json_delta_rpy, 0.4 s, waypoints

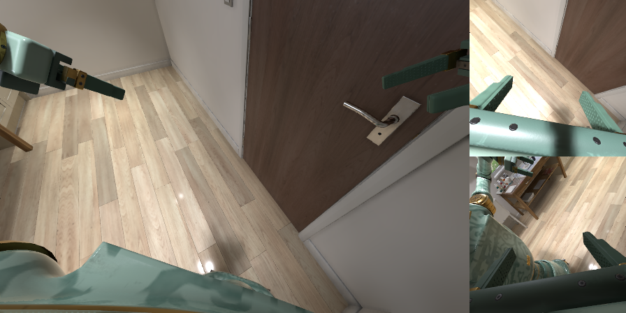R 426 -159 1196, -14 86 -49, 95 -2 -30, 110. L 380 363 1152, 66 -3 -75, -15 -98 -9, 109. Camera 155 20 1323, 59 16 -79, 26 -96 0

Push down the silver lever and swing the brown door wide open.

{"right": {"position": {"x": -43.8, "y": -31.9, "z": 7.4}, "rotation": {"roll": -2.3, "pitch": 0.6, "yaw": -3.0}}, "left": {"position": {"x": 27.2, "y": -54.6, "z": -8.1}, "rotation": {"roll": -8.6, "pitch": 3.1, "yaw": 1.1}, "grip": 0.87}}
